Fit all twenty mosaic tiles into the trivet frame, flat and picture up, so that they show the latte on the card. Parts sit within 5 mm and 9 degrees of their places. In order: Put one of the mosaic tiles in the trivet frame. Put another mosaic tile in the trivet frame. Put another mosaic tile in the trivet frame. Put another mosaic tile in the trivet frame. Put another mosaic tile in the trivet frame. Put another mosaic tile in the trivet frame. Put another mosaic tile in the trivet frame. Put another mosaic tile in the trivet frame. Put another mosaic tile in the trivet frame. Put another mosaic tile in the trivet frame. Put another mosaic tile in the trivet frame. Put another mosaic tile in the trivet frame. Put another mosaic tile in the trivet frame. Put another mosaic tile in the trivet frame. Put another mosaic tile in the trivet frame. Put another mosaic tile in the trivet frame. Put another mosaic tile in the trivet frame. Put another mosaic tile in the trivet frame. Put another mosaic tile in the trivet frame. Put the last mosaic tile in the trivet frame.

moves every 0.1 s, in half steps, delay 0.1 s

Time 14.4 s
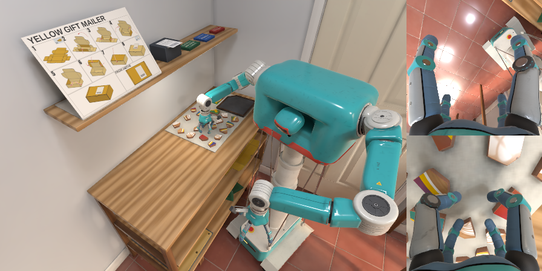C542 R492733527500600500414499449056t500465623i535500623m500535623r465500623e551672569 L539709353499600500436499577126t500573623i573500623m500427623r427500623e606641326

R500484500
R500472498
R493476479
R486492457500498500500
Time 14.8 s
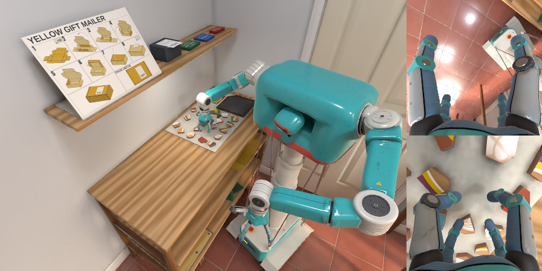C542 R492729526500600500414499449056t500465623i535500623m500535623r465500623e550671570 L539709353499600500436499577126t500573623i573500623m500427623r427500623e606641326

R477512436500496500500
R477524432
R486518455500498500500
R496504484
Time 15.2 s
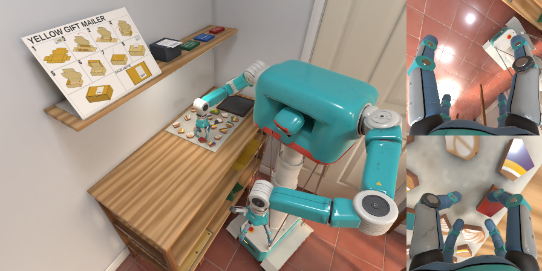C542 R487732513500600500415500447056t500465623i535500623m500535623r465500623e541677564 L539709353499600500436499577126t500573623i573500623m500427623r427500623e606641326

hold
hold
hold
hold
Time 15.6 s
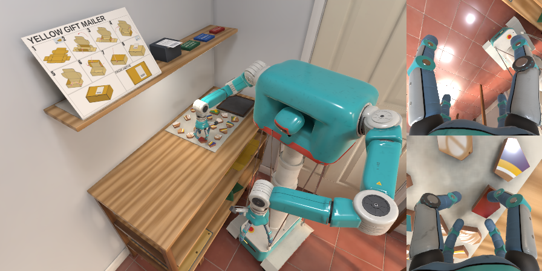C542 R487733513500600500415500447056t500465623i535500623m500535623r465500623e540678562 L539709353499600500436499577126t500573623i573500623m500427623r427500623e606641326

R502484500
R500472500
R497478494
R496492484
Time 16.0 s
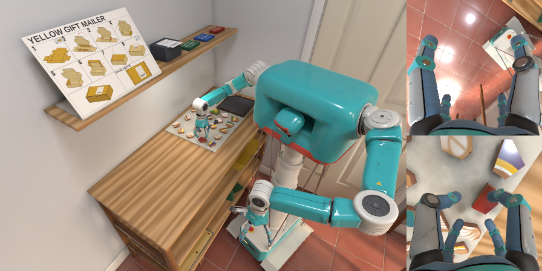C542 R487729513500600500415500447056t500465623i535500623m500535623r465500623e539677563 L539709353499600500436499577126t500573623i573500623m500427623r427500623e606641326

R495512476
R495524474
R498518482
hold
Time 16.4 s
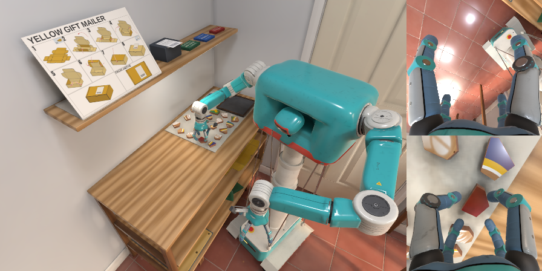C542 R486732508500600500415500447056t500465623i535500623m500535623r465500623e537679560 L539709353499600500436499577126t500573623i573500623m500427623r427500623e606641326

hold
hold
hold
R500506502
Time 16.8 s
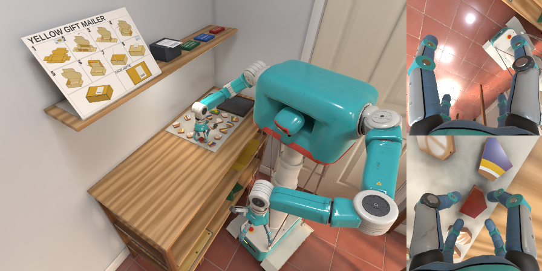C542 R486733508500600500415500447056t500465623i535500623m500535623r465500623e537680559 L539709353499600500436499577126t500573623i573500623m500427623r427500623e606641326

R502516502
R502518502
R500512500t500504500i496500500m500496500r504500500
R502506500i495500500m500495500r505500500
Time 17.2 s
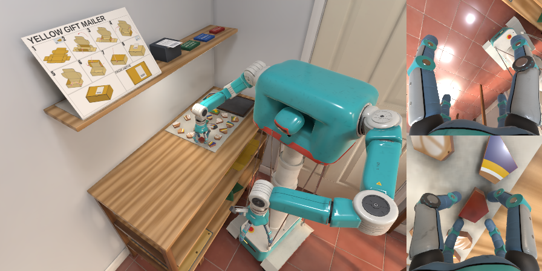C542 R486736508500600500415500447056t500466623i535500623m500535623r465500623e537681559 L539709353499600500436499577126t500573623i573500623m500427623r427500623e606641326

Rt500504500i495500500m500495500r505500500
Rt500504500i495500500m500495500r505500500
Rt500504500i495500500m500495500r505500500
R500498500t500504501i499500500m500495500r501500500
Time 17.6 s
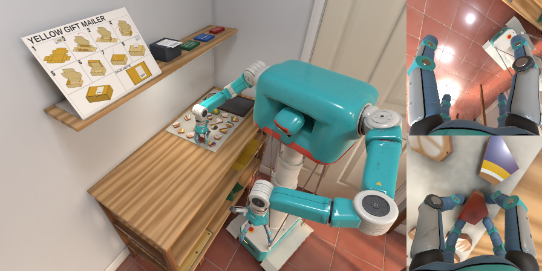C542 R486737508500600500415500447044t500471623i530500624m500529623r470500624e537681559 L539709353499600500436499577126t500573623i573500623m500427623r427500623e606641326

Rt500504501m500495500
Rt500505500m500495500
Rt500506500m500495500
Rt500502499i497500499m500498499r502500499
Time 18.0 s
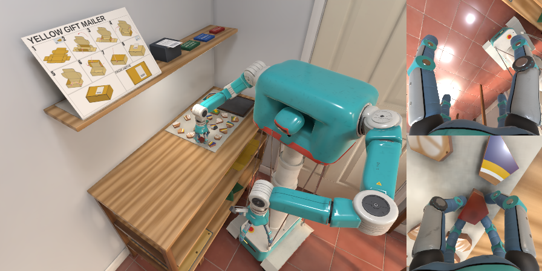C542 R486737508500600500415500447035t500476624i530500624m500524624r470500624e537681559 L539709353499600500436499577126t500573623i573500623m500427623r427500623e606641326

Rt500507497i488500496m500490496r512500496
Rt500513493i480500492m500481491r520500492
R500496502t500517491i475500489m500477488r524500489
R500486500t500517492i476500490r523500490
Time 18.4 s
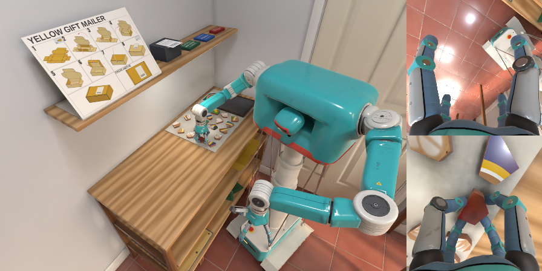C542 R486737508500600500415500447032t500477623i528500623m500522623r473500623e537681559 L539709353499600500436499577126t500573623i573500623m500427623r427500623e606641326

R502476502m500479489
R507464507500502502500
R517456518500506500500
R533458536500514500500e540486525
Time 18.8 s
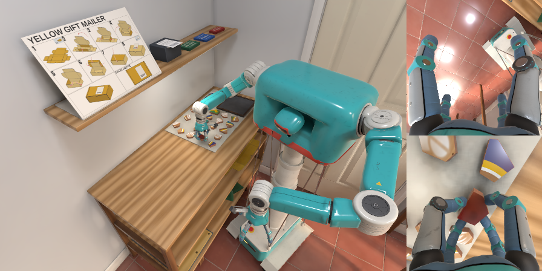C542 R487731509499600500415499448031t500477623i528500623m500521622r473500622e537680560 L539709353499600500436499577126t500573623i573500623m500427623r427500623e606641326

R552468556500522500500
R570484573500530498500
R582494586500536498500
R587498591500538498500
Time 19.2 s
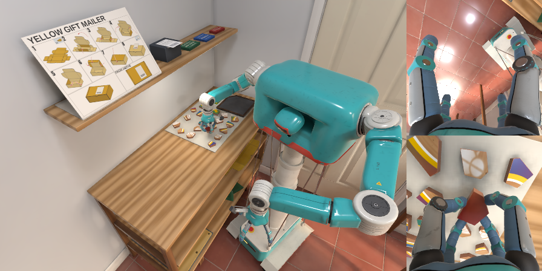C542 R499726522500600500407500464031t500477623i528500623m500521622r473500622e551675567 L539709353499600500436499577126t500573623i573500623m500427623r427500623e606641326

R587498593502538498500
R587498593502538498500
R587498591502538498500e630470479
R587496591502536498500e632502442
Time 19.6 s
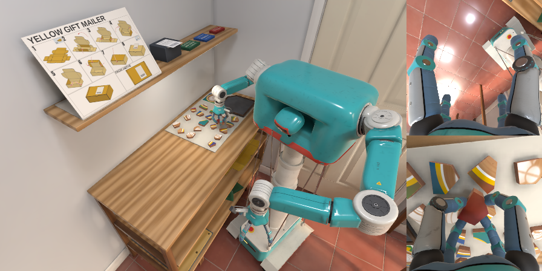C542 R517726542501600500400501492031t500477623i528500623m500521622r473500622e579665572 L539709353499600500436499577126t500573623i573500623m500427623r427500623e606641326

R587498591502536498500e620526415
R587500591502538498500e598536404
R585500592502538498500e570540404
R587498591501538496500e548530419
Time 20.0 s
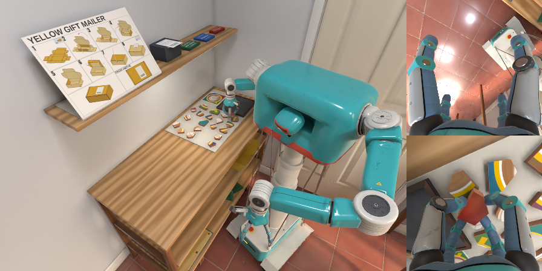C542 R536726562503600500402503520031t500477623i528500623m500521622r473500622e605668556 L539709353499600500436499577126t500573623i573500623m500427623r427500623e606641326

R587500591501536496500e533516443
R587500591504536497500e523506463
R587500591504538497500e513506476
R587502591504538497500e507500491
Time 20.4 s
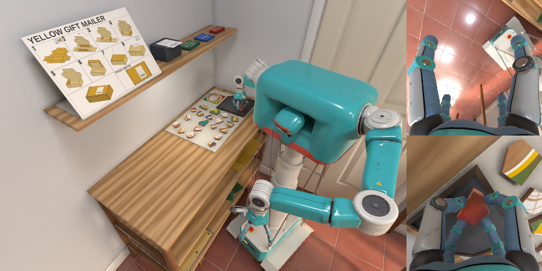C542 R555726582505600500411504546031t500477623i528500623m500521622r473500622e613673542 L539709353499600500436499577126t500573623i573500623m500427623r427500623e606641326

R583506590504536497500e496506497
R576510583504532497500i477499490r522499491e490506503
R564516568502528500500e491502511
R545512549502520500500
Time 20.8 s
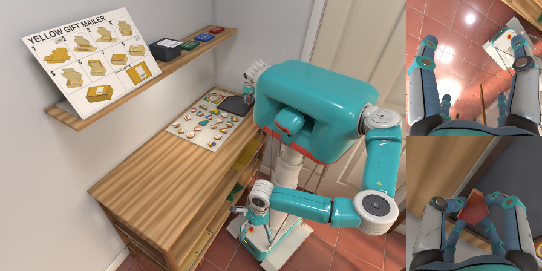C542 R571728598506600500425504565031t500477623i528500623m500521622r473500622e613673541 L539709353499600500436499577126t500573623i573500623m500427623r427500623e606641326

R528508531502512498500
R512502515502506498500
hold
R500498500i477499490r522499491
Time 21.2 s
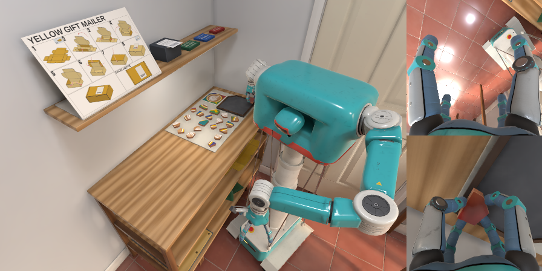C542 R578730606507600501432504573031t500477623i528500623m500521622r473500622e612673544 L539709353499600500436499577126t500573623i573500623m500427623r427500623e606641326

Ri477499490r522499491
Ri477499490r522499491
R504498497500502500500i477499490r522499491
R507498495498504498500i477498490r522498491
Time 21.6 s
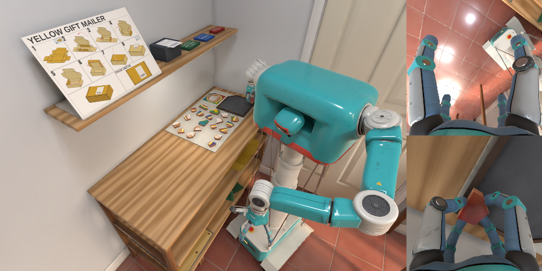C542 R578730606507600501432504573031t500477623i528500623m500521622r473500622e612673544 L539709353499600500436499577126t500573623i573500623m500427623r427500623e606641326

R508500497497504496500i477498490r522498491
R504506499i477498490r522498491
R500510500i477498490r522498491
R500510500i477498490r522498491
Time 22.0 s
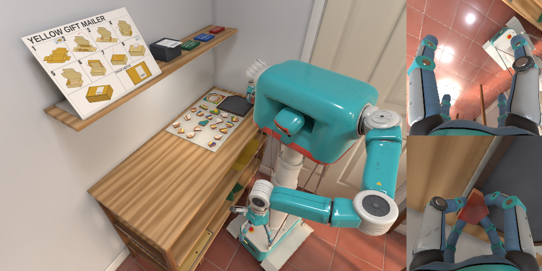C542 R579731605508600499434506575031t500477623i528500623m500521622r473500622e612673543 L539709353499600500436499577126t500573623i573500623m500427623r427500623e606641326

R502506500i477498490m501479489r522498491
Rt500514494i480498492m501482491r519498493
R502500500t500506498i491499497m500492497r508499498
Rt500499500i501500500m500501500r499500500
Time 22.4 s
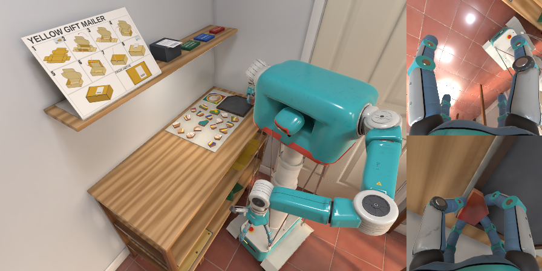C542 R579733605508600499434506575032t500476623i528500623m500521622r473500623e611674543 L539709353499600500436499577126t500573623i573500623m500427623r427500623e606641326

Rt500498500i502500500m500502500r498500500
Rt500497500i503500500m500503500r497500500
Rt500497500i503500500m500503500r497500500
Rt500494500i505500500m500508500r495500500
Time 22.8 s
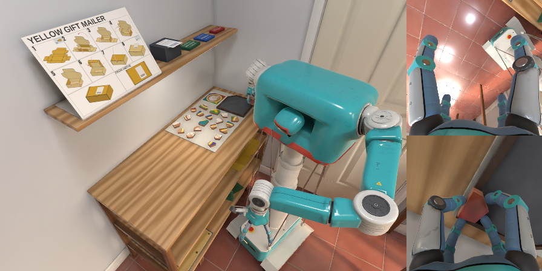C542 R579733605508600499434506575038t500473623i531500623m500524623r470500623e611674543 L539709353499600500436499577126t500573623i573500623m500427623r427500623e606641326

Rr498500500
Ri501500500m500506500
Ri499500500
hold
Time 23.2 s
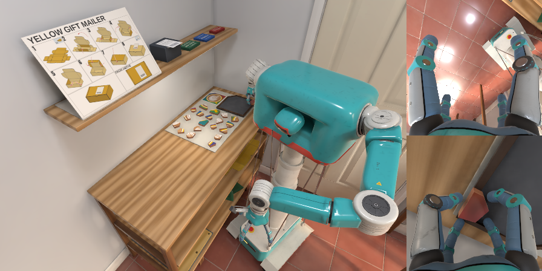C542 R579733605508600499434506575050t500468623i534500623m500532623r467500623e611674543 L539709353499600500436499577126t500573623i573500623m500427623r427500623e606641326

hold
hold
R498498502
R496496503
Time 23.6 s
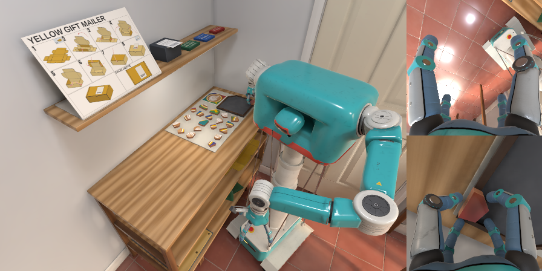C542 R579733605508600499434506575052t500468623i533500623m500533623r467500623e611674543 L539709353499600500436499577126t500573623i573500623m500427623r427500623e606641326

R492496503
R492498503
hold
hold
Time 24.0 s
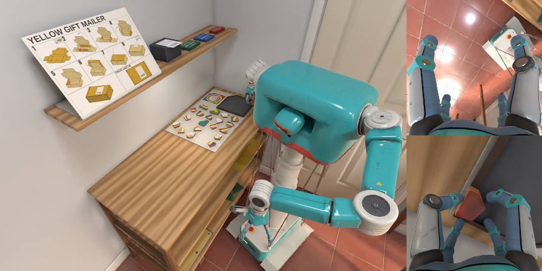C542 R578733606508600499434506575052t500468623i533500623m500533623r467500623e611674544 L539709353499600500436499577126t500573623i573500623m500427623r427500623e606641326

hold
R500486500
R500474502
R500460502503500504500
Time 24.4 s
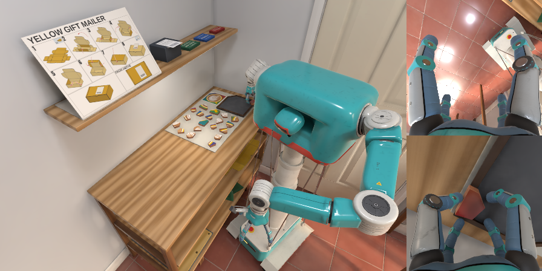C542 R578731606508600499434506575052t500468623i533500623m500533623r467500623e611673544 L539709353499600500436499577126t500573623i573500623m500427623r427500623e606641326

R500456500503500506500e511492492
R500468500503500504500e494516487
Re474540485
Re463550483
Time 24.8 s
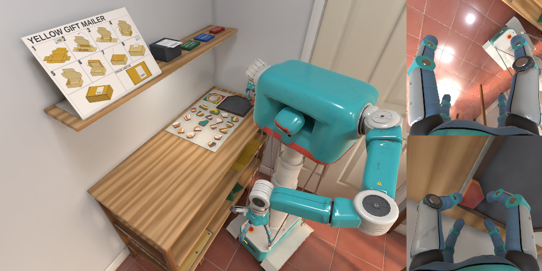C542 R578724606506600501434503575052t500468623i533500623m500533623r467500623e612673543 L539709353499600500436499577126t500573623i573500623m500427623r427500623e606641326

Re460548485
R500498500e456544486
Re454542488
R498496502502498502500t500495500i504500500m500505500r495500500e460534489
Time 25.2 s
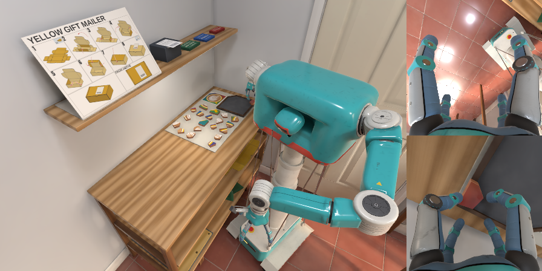C542 R578724606505600501434503575052t500468623i533500623m500533623r467500623e603683540 L539709353499600500436499577126t500573623i573500623m500427623r427500623e606641326

R498486502508494511500t500486500i513500500m500513500r487500500e490516485
R498478502513492519500t500482500i518500500m500518500r482500500
R500486502515490524500
R496498503518488528500
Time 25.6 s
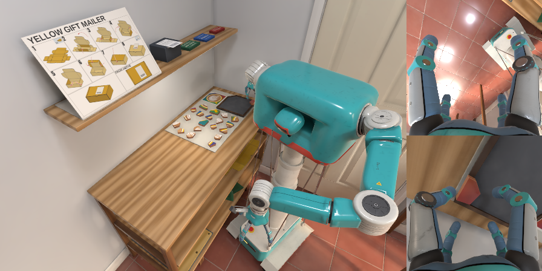C542 R577722607496600508431491572080t500453624i546500623m500546623r454500623e600687537 L539709353499600500436499577126t500573623i573500623m500427623r427500623e606641326

R496502503520488528500
R498504502519492524500
R498504502515494518500e496512470
R498504502510496513500
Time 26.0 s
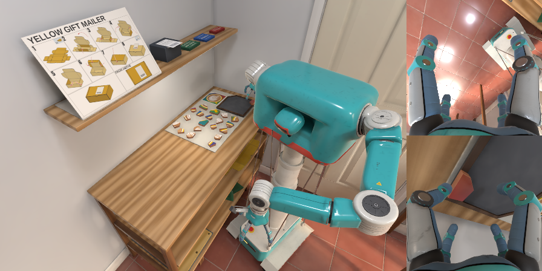C542 R576722607477595520430469564089t500449623i551500623m500551623r449500623e603689528 L539709353499600500436499577126t500573623i573500623m500427623r427500623e606641326

R500512502
R500520500
R500524500e489510495
R500522500
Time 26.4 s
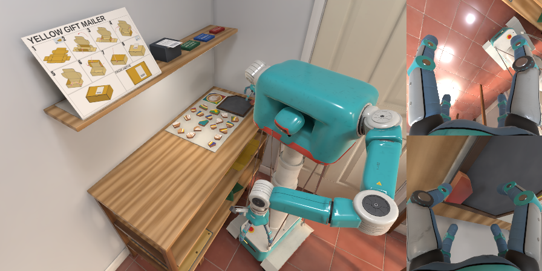C542 R576726607473593523430464562089t500449623i551500623m500551623r449500623e601691526 L539709353499600500436499577126t500573623i573500623m500427623r427500623e606641326

R498512502
R496502503
R497498504
R495498505
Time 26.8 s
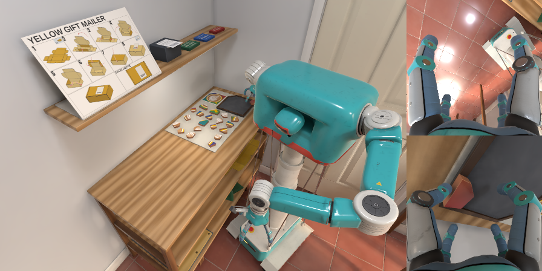C542 R575728608473593523430464562089t500449623i551500623m500551623r449500623e600692525 L539709353499600500436499577126t500573623i573500623m500427623r427500623e606641326

R497498504
R496498503
hold
hold
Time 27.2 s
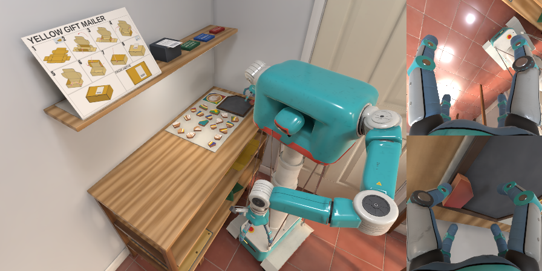C542 R574728609473593523430465562089t500449623i551500623m500551623r449500623e599692526 L539709353499600500436499577126t500573623i573500623m500427623r427500623e606641326

Rt500502500i499500500m500499500r501500500
R502496500497500496500t500510500i491500500m500490500r510500500
R502496500493502493500t500512500i488500500m500487500r512500500
R502494502488504487500i488500500m500488500r512500500
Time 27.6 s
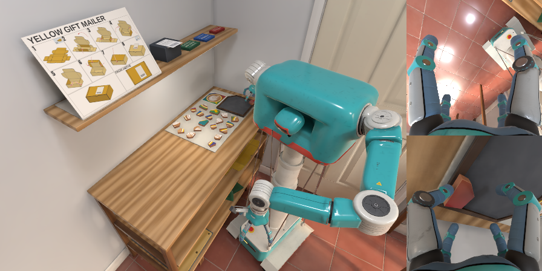C542 R575728608475594522429467563079t500454623i547500623m500546623r453500623e599692526 L539709353499600500436499577126t500573623i573500623m500427623r427500623e606641326

R504494499483506482500t500506500i493500500m500497500r507500500
R506494497481508478500t500505499i493500499m500493499r507500499
R506496497480510474500t500509498i488500498m500487498r512500498
R506496497480510474500t500501500i498500500m500499500r501500500
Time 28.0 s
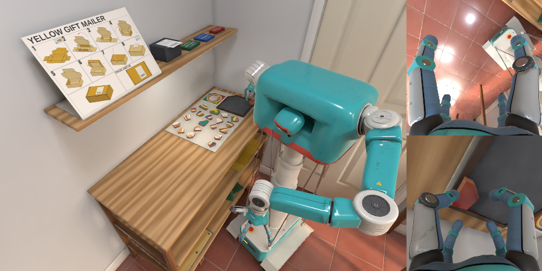C542 R576727608488599511430484569060t500463623i536500623m500537622r464500623e599690532 L539709353499600500436499577126t500573623i573500623m500427623r427500623e606641326

R506496497480510474500t500507499i491500499m500492499r509500499
R506498497480508474500t500499501i503500501m500503501r497500501e499478538
R506498497483506478500
R506496499488506483500i504500501e501484526
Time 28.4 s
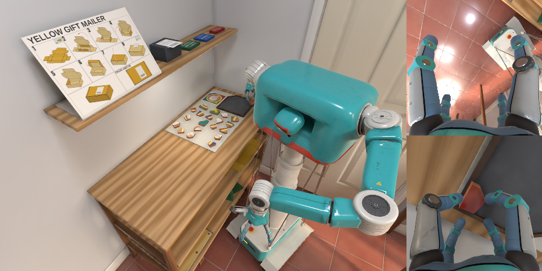C542 R577727607508600496434508574051t500467623i532500623m500532622r469500622e597687541 L539709353499600500436499577126t500573623i573500623m500427623r427500623e606641326

R502498500492504489500
hold
hold
hold
